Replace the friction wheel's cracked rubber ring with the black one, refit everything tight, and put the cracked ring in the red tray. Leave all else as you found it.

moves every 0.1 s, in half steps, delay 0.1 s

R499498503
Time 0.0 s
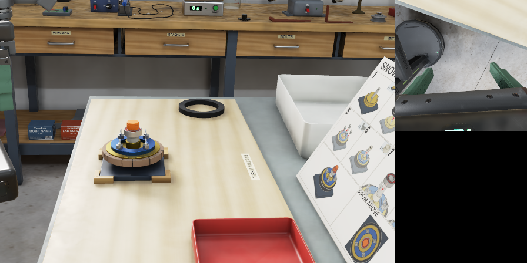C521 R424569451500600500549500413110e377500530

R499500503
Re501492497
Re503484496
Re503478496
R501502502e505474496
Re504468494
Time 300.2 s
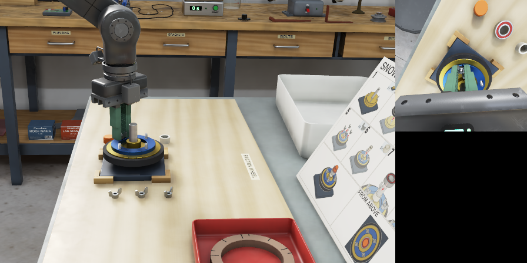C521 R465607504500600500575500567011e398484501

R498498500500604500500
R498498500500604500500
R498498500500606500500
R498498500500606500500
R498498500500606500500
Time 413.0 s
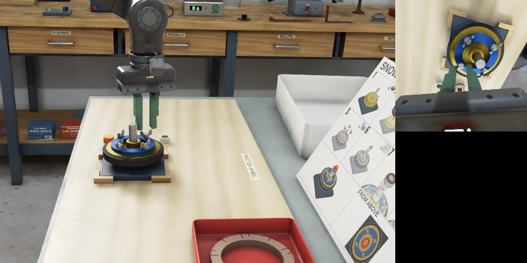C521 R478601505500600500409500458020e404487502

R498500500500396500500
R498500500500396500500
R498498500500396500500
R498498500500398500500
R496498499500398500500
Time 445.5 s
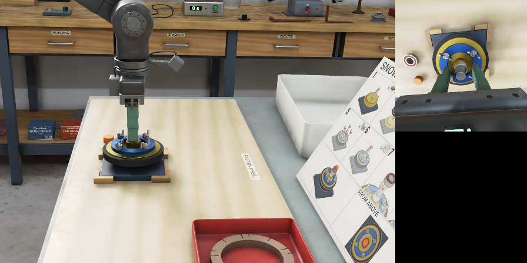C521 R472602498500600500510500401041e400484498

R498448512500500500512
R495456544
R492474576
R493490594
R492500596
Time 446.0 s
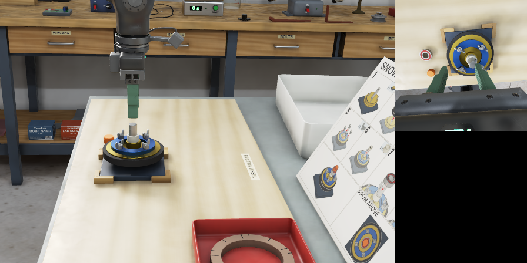C521 R471592507500600500510500401053e394482500

R491518592
R493538582
R496562560
R497578534
R497574514
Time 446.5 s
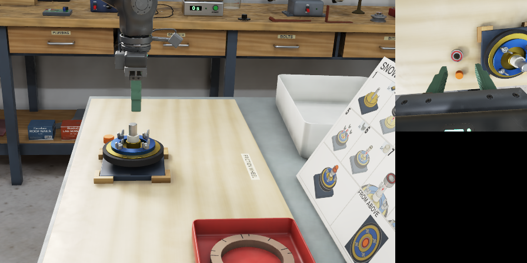C521 R470600530500600499510499401053e398486511

R498558502
R496530497
R496508497
hold
hold
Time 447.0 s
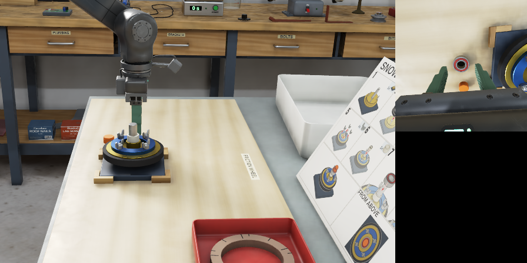C521 R470613531500600500510500401053e405490515

R500514500
R500528498
R498532498
R496528497
R498518500
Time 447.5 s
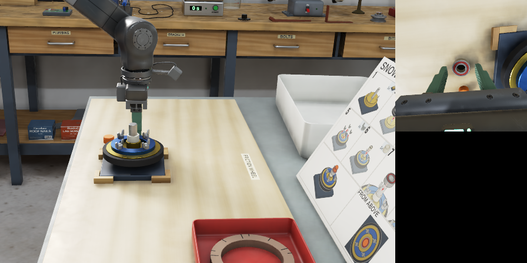C521 R470618531500600500510500401053e407492517

R498508500
hold
hold
R498498498500500500460
R498498498500500500460
R498498500500500500460
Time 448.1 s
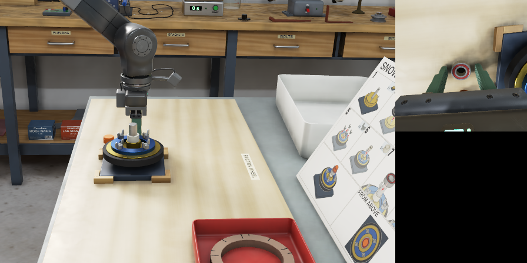C521 R470620531500600500510500401053e409493517

hold
hold
R498498498502500498464
hold
R498498498500500500500
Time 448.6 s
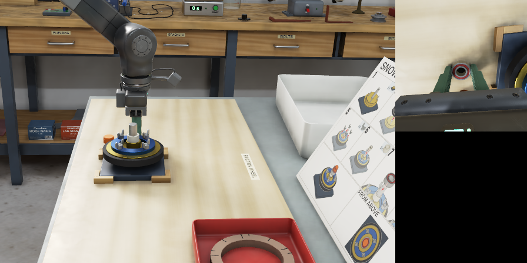C521 R470620531500600500510500401036e409493517

R498498500
hold
hold
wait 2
R498480498
R498458498
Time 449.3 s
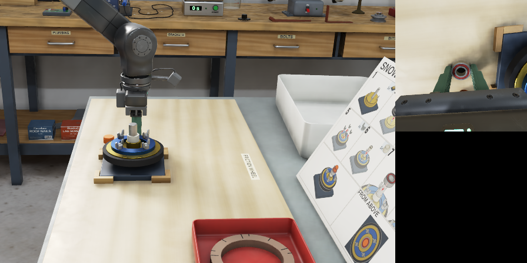C521 R470620531500600500510500401036e409493517

R498438500
R498424498
R499410485
R501404467
R503424437
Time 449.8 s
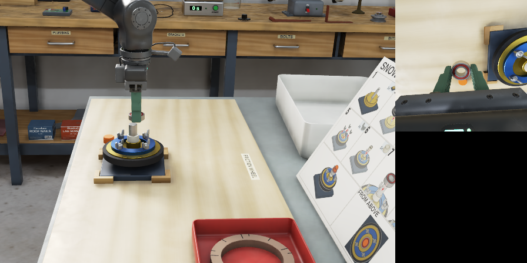C521 R470603530500600500510500401036e399486512

R505452409
R506478393
R506494391
R505508409
R502512433
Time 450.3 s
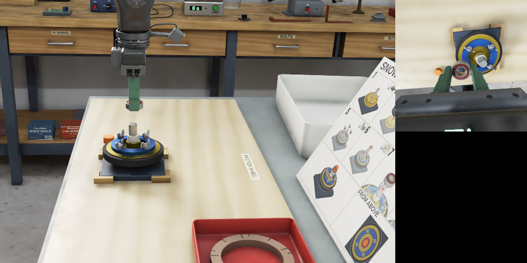C521 R471591507500600501510501401036e394482500

R501510464
hold
hold
hold
R496498499
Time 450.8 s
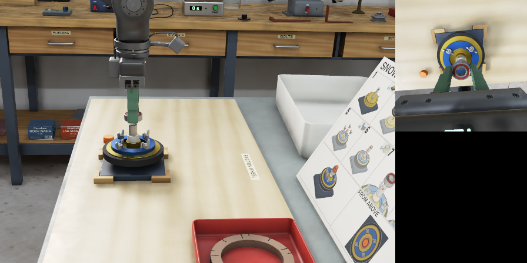C521 R472593498500600500510500401036e396482497

hold
R498502500
R498508500
R498512500
R498512500
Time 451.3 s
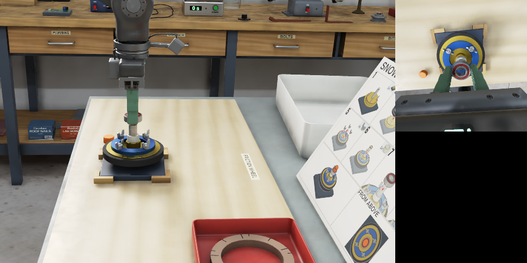C521 R472594498500600500510500401036e396483497

R498510500
R498508500
R498514500
R498524500
R498524500
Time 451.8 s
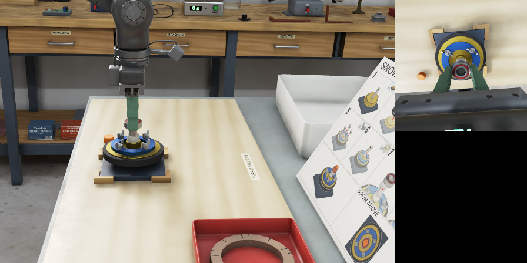C521 R472598498500600500510500401036e398483498

R498516500
hold
R498500500
hold
hold
R498500500500500500517
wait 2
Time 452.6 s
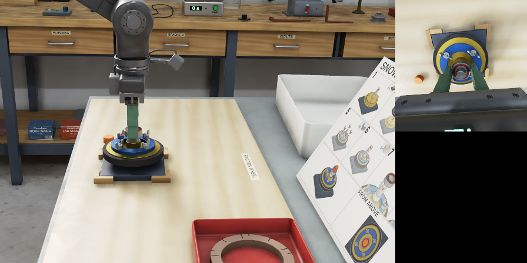C521 R472602498500600500510500401036e400484498

hold
hold
hold
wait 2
R498488500
R498478500
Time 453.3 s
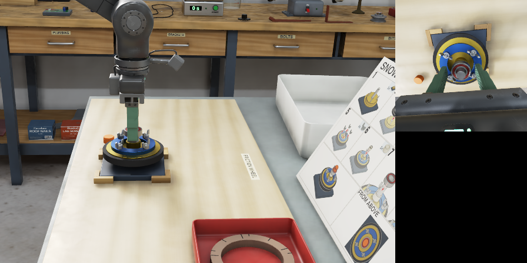C521 R472602498500600500510500401053e400485498

R498476500
R498476502500500500488
R491466512
R482458527
R467472550
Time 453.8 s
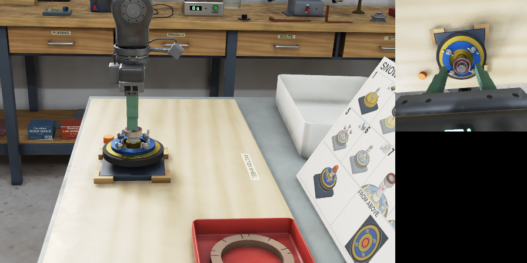C521 R471595499500600500510500401053e396483498

R454490572
R450498582
R450502582
R451518578
R457536571
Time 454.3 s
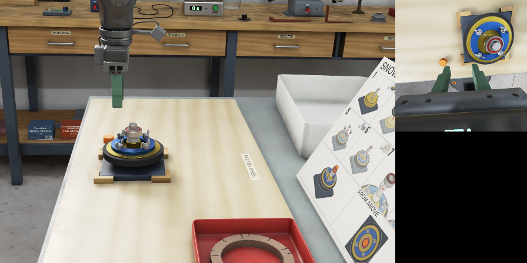C521 R460592517500600500510500401041e386480502

R467560550
R479576530
R491572512
R498556502
R498530498
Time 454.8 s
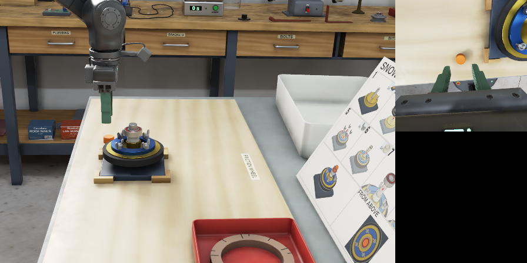C521 R453608529500600500510500401041e391483511

hold
R498500500
hold
hold
hold
R500512498
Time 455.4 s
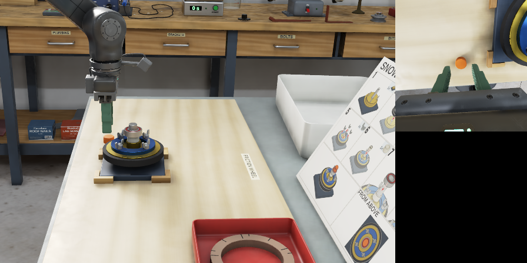C521 R453612529500600500510500401041e394484512

R500528498
R500534500
R500530500
R500518500
R498508500
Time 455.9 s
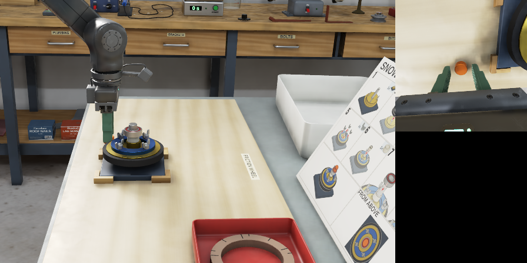C521 R453619530500600500510500401041e399487515

hold
hold
R498498498500500500460
hold
hold
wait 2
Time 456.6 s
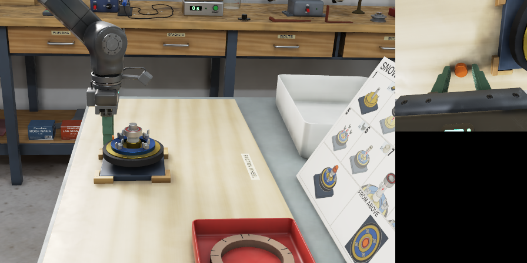C521 R453620530500600500510500401037e399487515

hold
hold
hold
R500488500
R498478500
R498476498
